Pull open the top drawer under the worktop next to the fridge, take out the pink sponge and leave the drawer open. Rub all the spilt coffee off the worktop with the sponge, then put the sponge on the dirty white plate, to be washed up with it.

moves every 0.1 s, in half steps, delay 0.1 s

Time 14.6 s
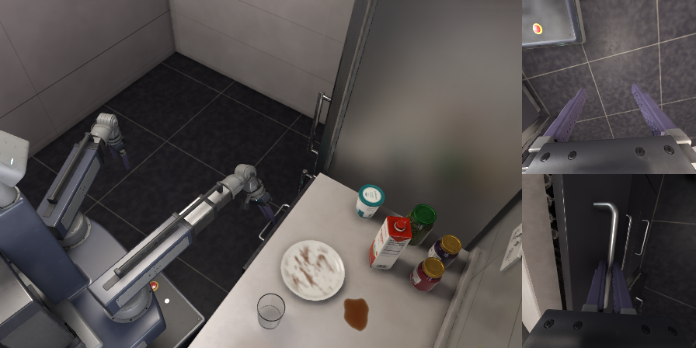C552 R529836453545584469431555547010e484783454 L367846530500600500427500569080e363783506

hold
R493500505
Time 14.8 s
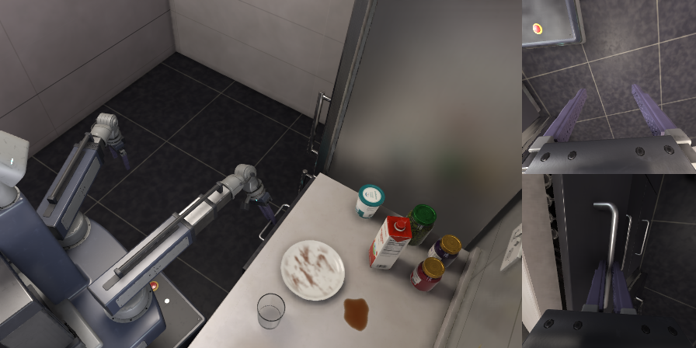C552 R529836453545584469431555547010e484783454 L367846530500600500428500569080e363784506

R485500510
R465500523
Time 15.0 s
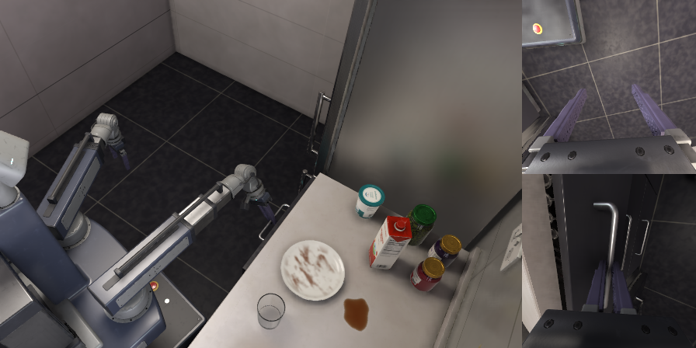C552 R528836454545584469431555547010e484783454 L367846530500600500428500569080e363783506

R449500534
R430500549
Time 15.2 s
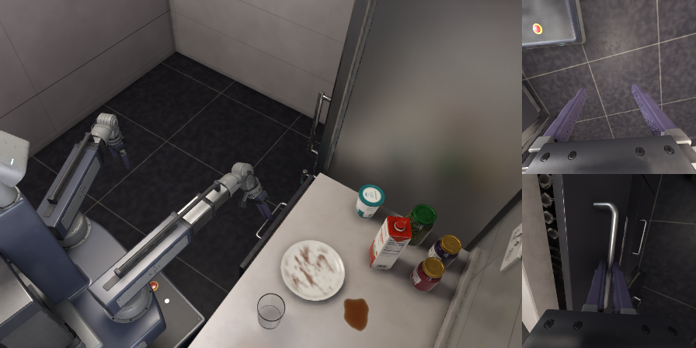C552 R524836457545583469431555547010e480784457 L368846530500600500428500569080e363784506

R416500558
R408500564
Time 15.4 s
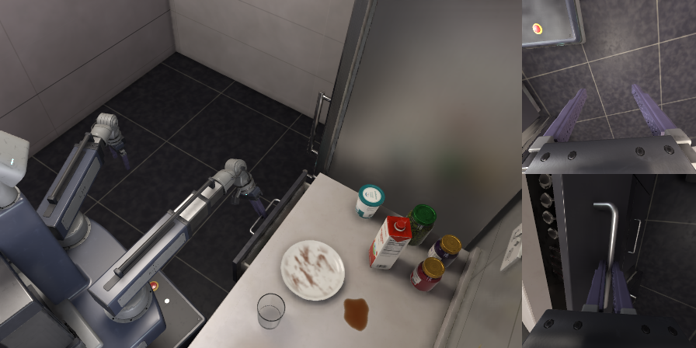C552 R516836462546583469431555547010e473784461 L367846530500600500428500569080e363784506

R408500564
R406500566
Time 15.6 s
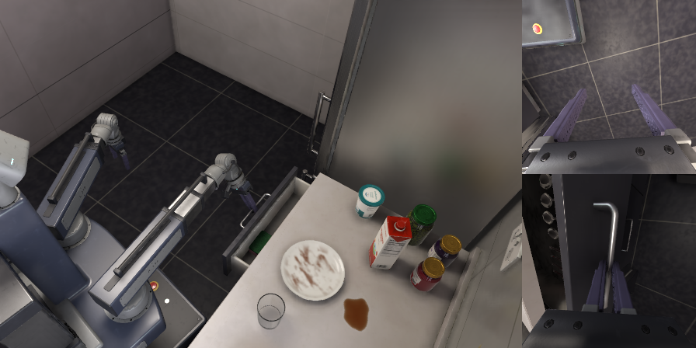C552 R507836468546583469431555547010e466784466 L367846530500600500427500569080e363784506

R405500564
R403500566
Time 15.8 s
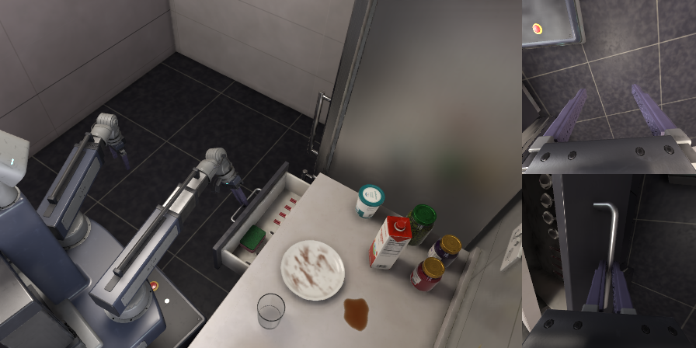C552 R498836475546583469431555547010e459784471 L367846530500600500427500569080e363784506

R405500564
R417500557
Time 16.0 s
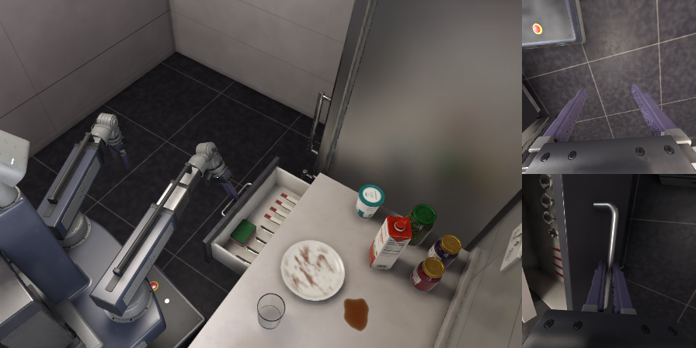C552 R488836481546583469431555547010e451784477 L367846531500600500427500569080e363784506

R430500546
R452500532
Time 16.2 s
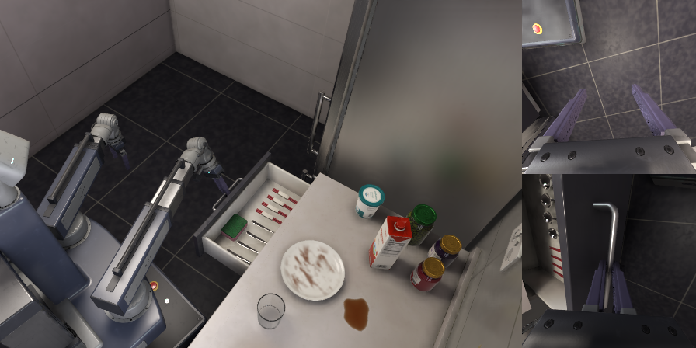C552 R481836486546583469431555547010e446784481 L367846531500600500427500569080e363784506

R467500521501500501518
R483500509
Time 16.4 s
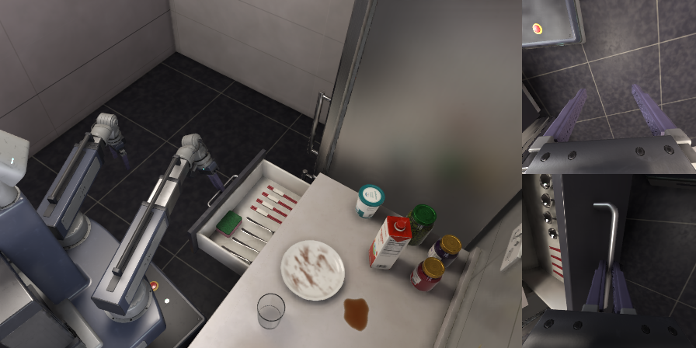C552 R478836488546583469431555547010e443784483 L367846531500600500428500569080e363784506

hold
hold
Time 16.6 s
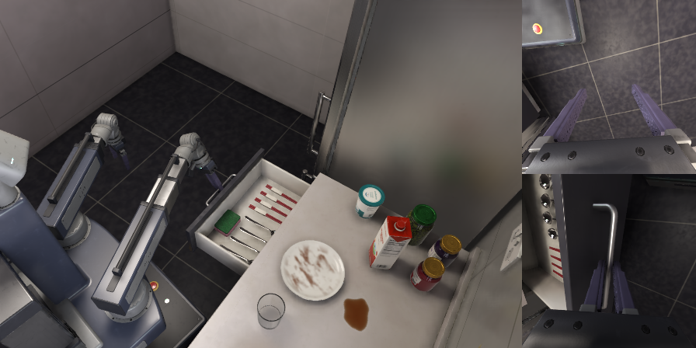C552 R477836489545583469431555547022e442784484 L367846530500600500428500569080e363784506

hold
hold
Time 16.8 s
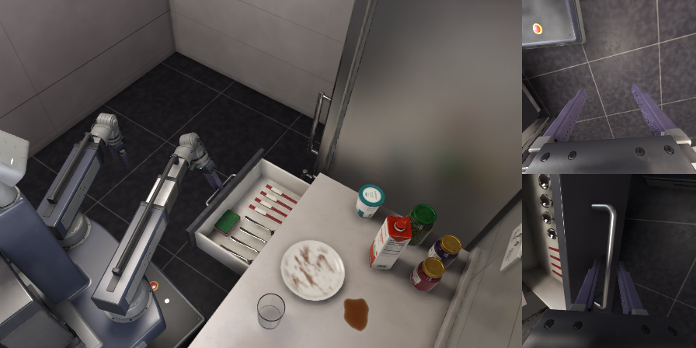C552 R477836489545584469431555547028e442784484 L367846530500600500428500569080e363784506

hold
hold
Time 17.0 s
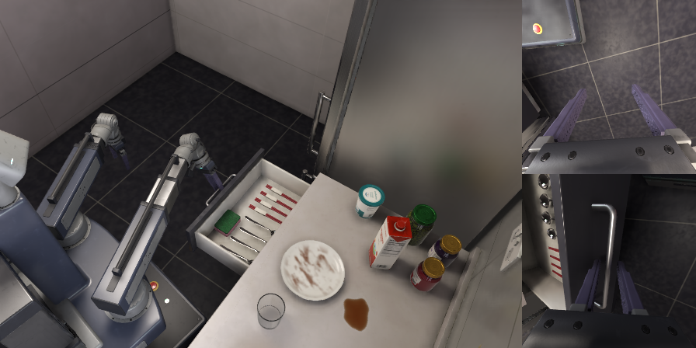C552 R477836489545584469431555547028e442784484 L367846530500600500428500569080e363784506

R497490503495498493500
R493478505491498486500
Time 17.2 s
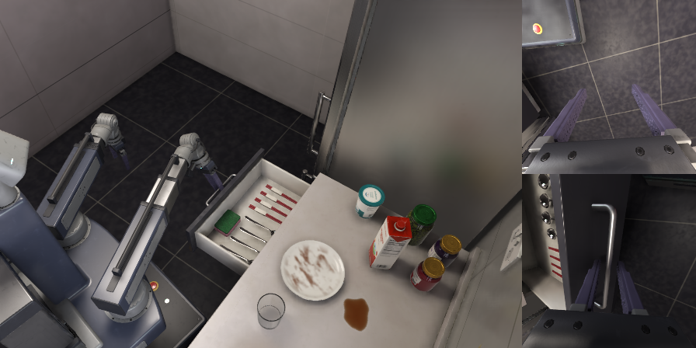C552 R477835489546583469431556546028e441784484 L367846530500600500427500569080e363784506

R489464506485498478500
R489452506481498471500
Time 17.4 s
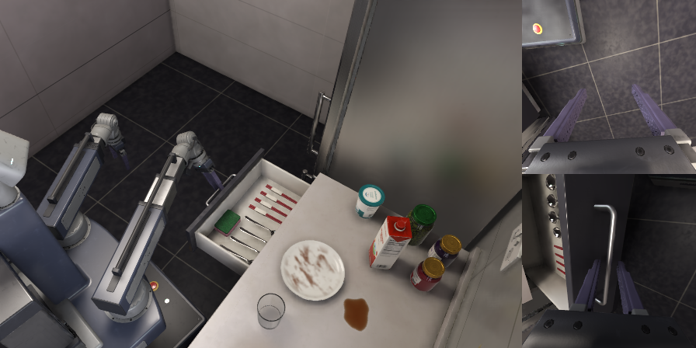C552 R476832489552578465435563543028e438784486 L367846530500600500427500569080e363784506

R496444502480492468500
R504440496480486468500
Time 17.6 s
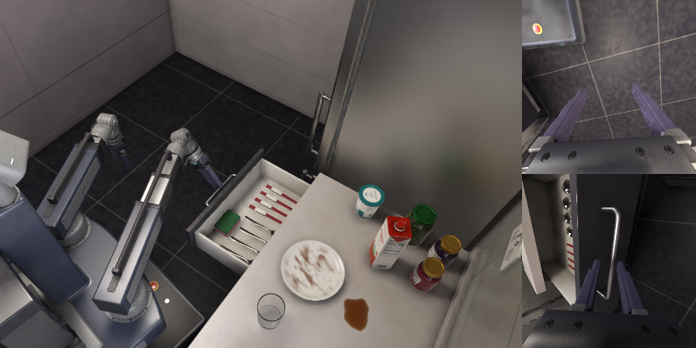C552 R475827490561569462442572538028e432784489 L367847531500600500428500569080e363784506

R511438491482484470500
R514436491482482470500
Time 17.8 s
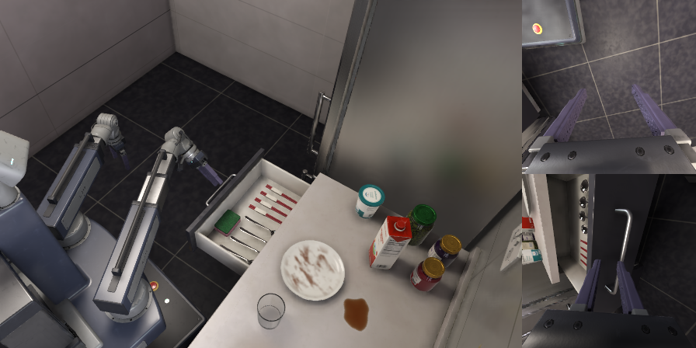C552 R476821489570560461448580530028e428784488 L367846530500600500428500569080e363784506

R519434485482482470500
R529436475482484472500
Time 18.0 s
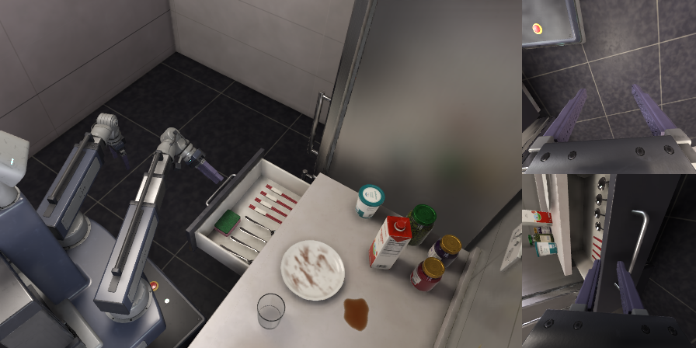C552 R477815488578550463455587521028e426784486 L367846531500600500428500569080e363784506

R549450453481492482500
R570466434481500491500
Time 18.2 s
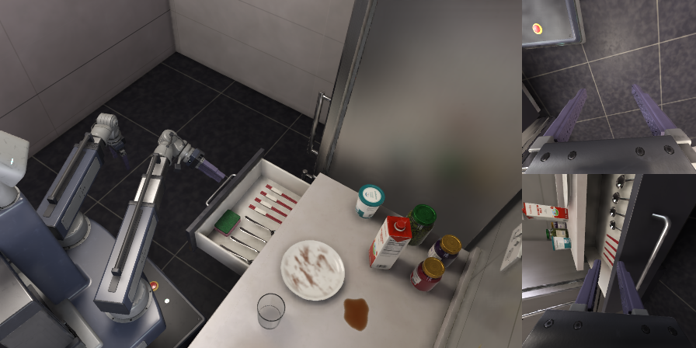C552 R481810484583542463461591515028e426784483 L367846531500600500428500569080e363784506

R582480421483506498500
R582490421486508503500
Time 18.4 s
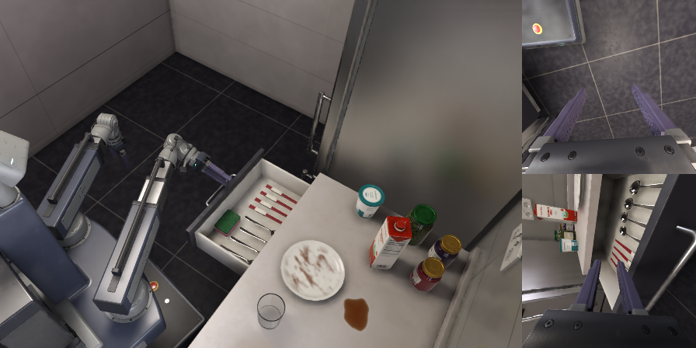C552 R490808477583538459462592510028e433784478 L367846530500600500428500569080e363784506

R578506422489512512500
R569522428494514519500
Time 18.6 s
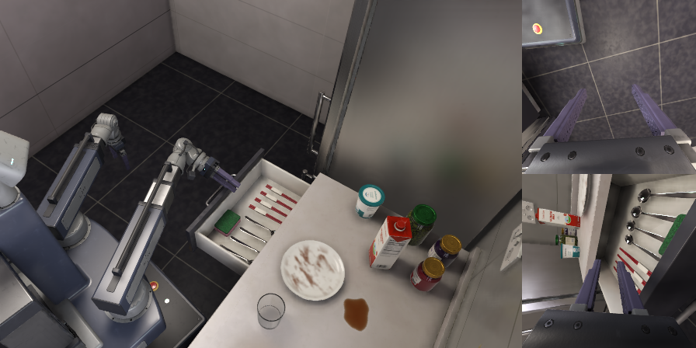C552 R498808469580539454460591507028e441784473 L367846530500600500427500569080e363784506

R557542438500516527500
R543552450504516531540
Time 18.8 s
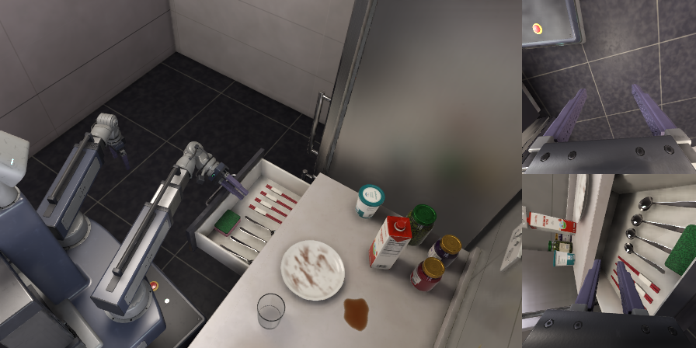C552 R504812463574545450453588509028e449784471 L367846530500600500427500569080e363784506

R531558461507516534540
R523558467508516535540
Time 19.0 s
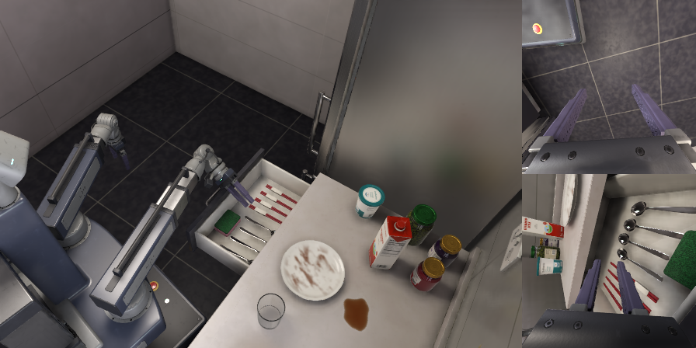C552 R507818459565554447443581513028e456784469 L367846530500600500427500569080e363784506

R513556477511516535540
R505554486514514535540
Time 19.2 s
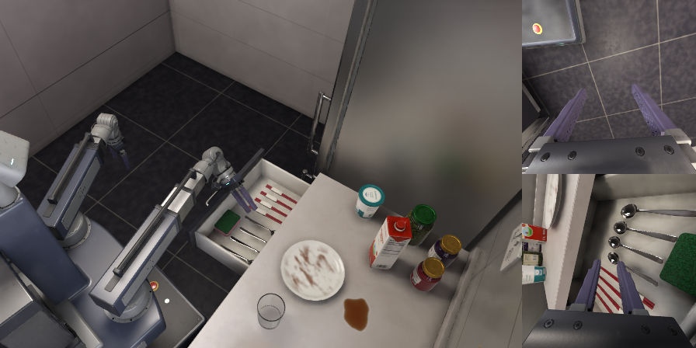C552 R509823456555563445435573519038e463784468 L367846530500600500427500569080e363784506

R498550493514514532540
R496544496515512531534
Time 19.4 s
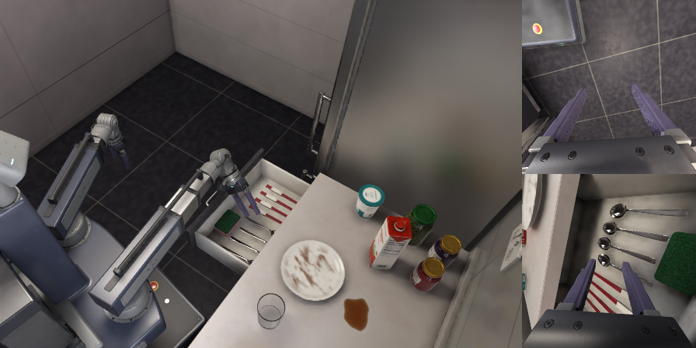C552 R509829455545571446428564526056e469784467 L367846530500600500428500569080e363784506

R496532499511510524500
R497520500508506515500
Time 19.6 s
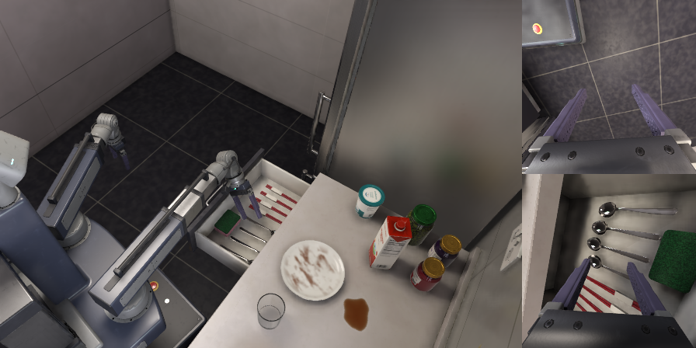C552 R508832455536577448424557531074e473784466 L367846530500600500428500569080e363784506

R499508501505504507500
hold
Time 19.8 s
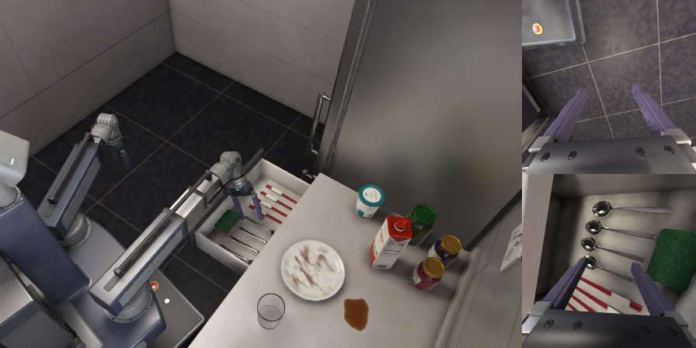C552 R508833455533579449422554533080e474784466 L367846530500600500428500569080e363784506

hold
hold
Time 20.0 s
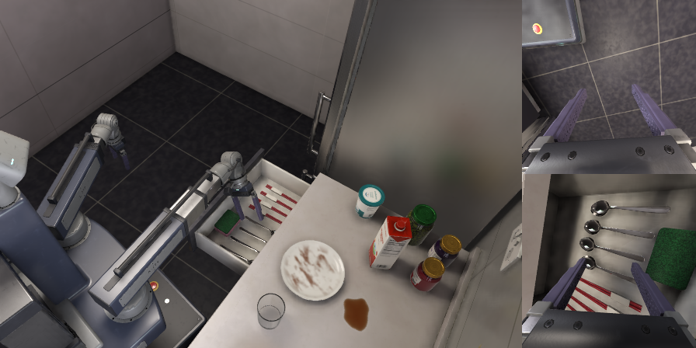C552 R508833455533579449422554533080e474784466 L367846530500600500428500569080e363784506

hold
hold
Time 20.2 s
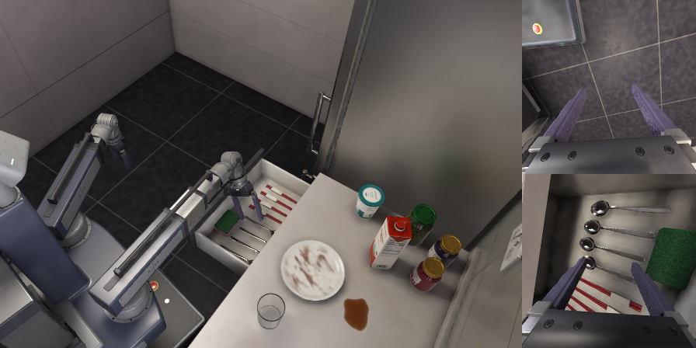C552 R508833455533579449422554533080e474784466 L367846530500600500428500569080e363784506

hold
hold
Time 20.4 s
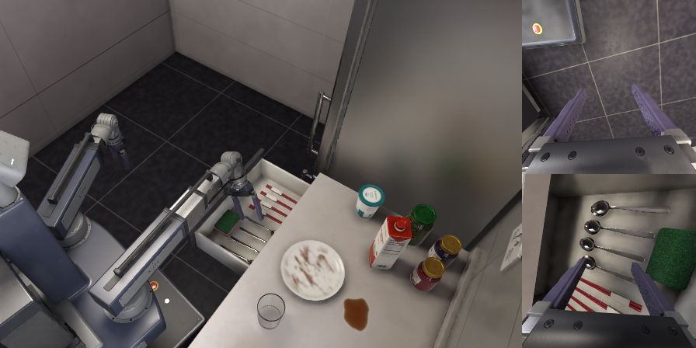C552 R508833455533579449422554533080e474784466 L367846530500600500428500569080e363784506

R489508500502502510500
R479518499505506521500
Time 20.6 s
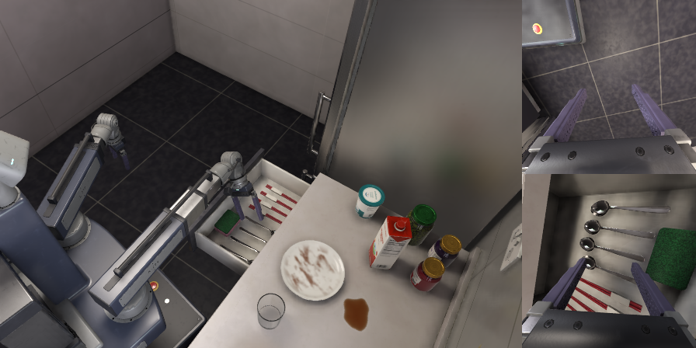C552 R507834455531580449422552534080e475784466 L367846530500600500428500569080e363784506

R469522501508510529500
R465522503510512534500
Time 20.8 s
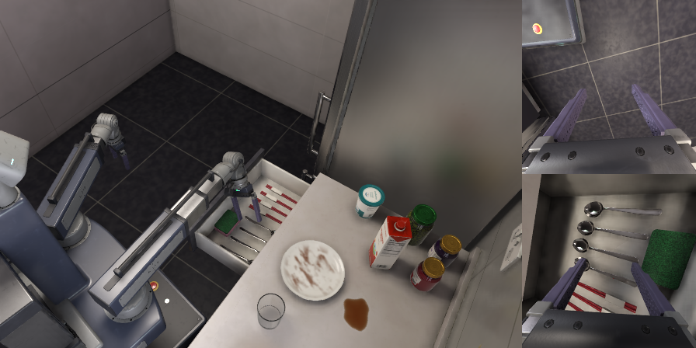C552 R505836455522584450418544537080e477784466 L367846530500600500428500569080e363784506

R463520504511514535500
R463516504513514533500
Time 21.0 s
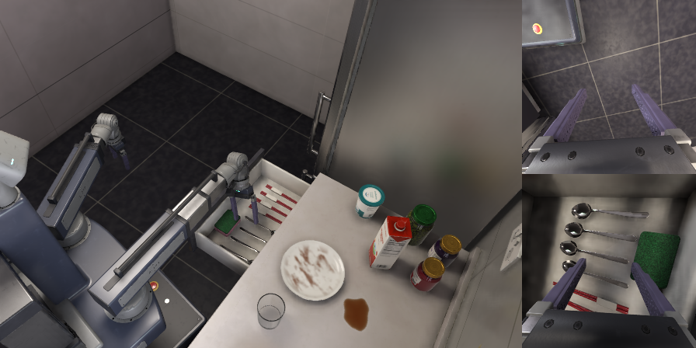C552 R501838456509587452415532542080e481784465 L367846530500600500428500569080e363784506

R463514501515514531500
R465514497519514529500
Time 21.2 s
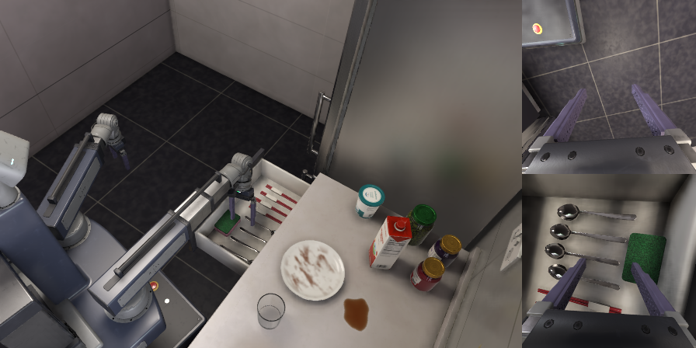C552 R497840456497590456415521548080e484784464 L367846530500600500428500569080e363784506

R466510496521514528500
R470508497524514525500
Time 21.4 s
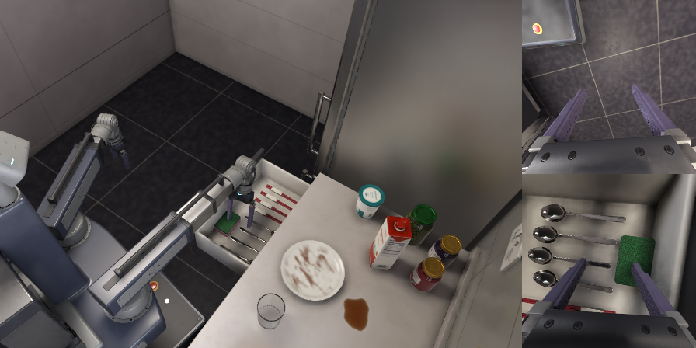C552 R494841455486592463416509553080e486784459 L367846530500600500428500569080e363784506

R477510498523510513500
R487514496525504499500
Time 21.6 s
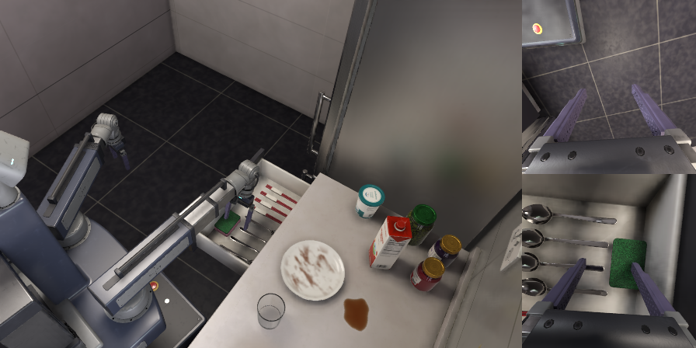C552 R491842455480593471417499556080e488784455 L367846530500600500428500569080e363784506

R494516495526502489500
R504516490528500485500
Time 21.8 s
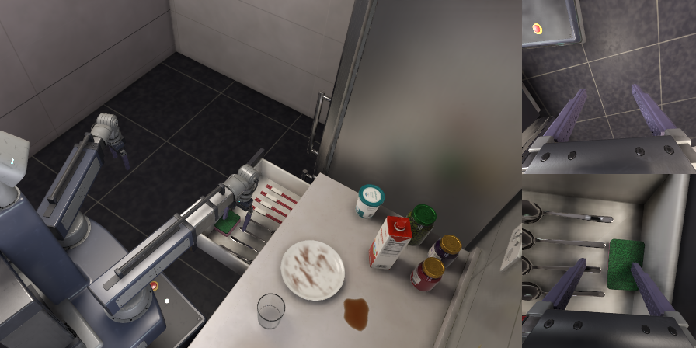C552 R491844455482596480418497557080e485784449 L367846530500600500427500569080e363784506

R534510472521500486500
R563504452507500493500
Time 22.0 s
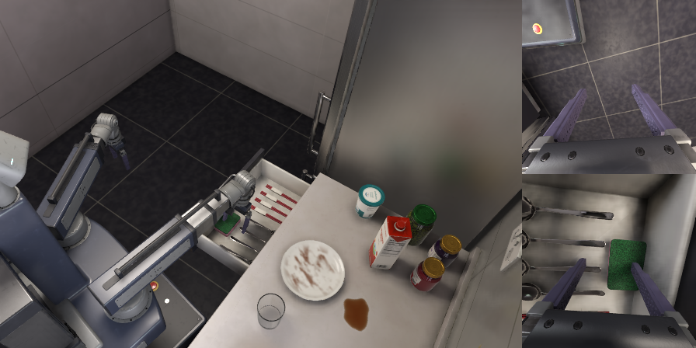C552 R492845453486598489418495557080e484784442 L367846530500600500427500569080e363784506

R558496461490500502500
R533488482476498511500
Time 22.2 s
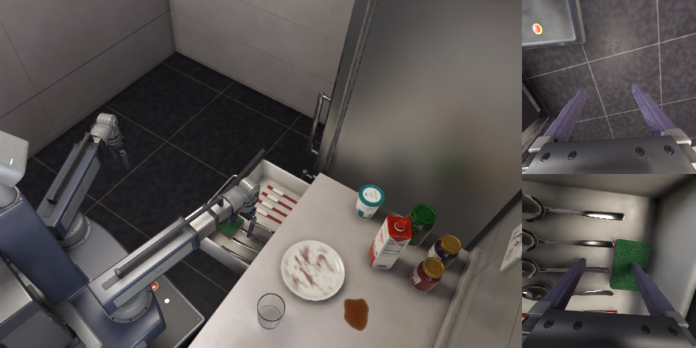C552 R499845449486598487418495557080e489784440 L367846530500600500427500569080e363784506

R511480500471498517500
R504476504472500518500
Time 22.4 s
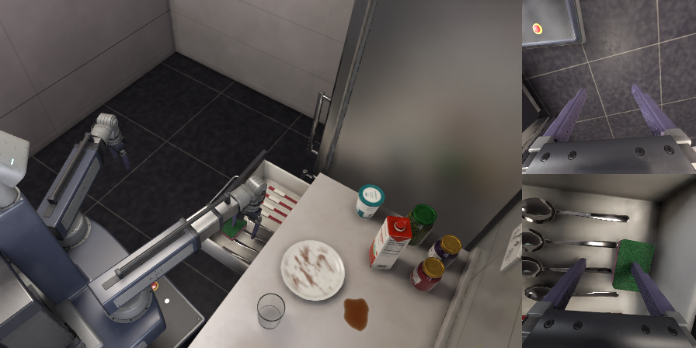C552 R500844449480596478418496557080e494784445 L367846530500600500428500569080e363784506

R501482501482500511500
hold
